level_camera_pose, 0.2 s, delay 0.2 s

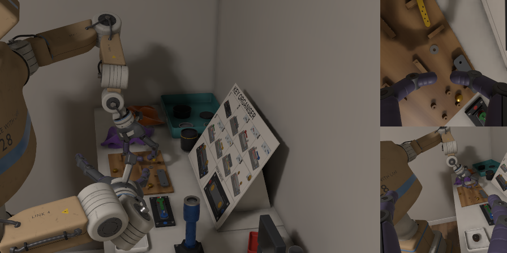R -146 584 983, -24 7 97, 92 33 20, 126, tips 0 -74 146, 0 74 147. L -113 845 1463, 42 91 5, 86 -38 -34, 16, tips 0 16 130, 0 -16 130. Base. Camera 1716, 1 44 90, 100 -3 0
R463646496476507597592533520126t500500500i500500500 L472711616542591505586462466016t500500500i500500500 B500500500

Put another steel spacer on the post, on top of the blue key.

R464646496 L470713623541591505584464459016
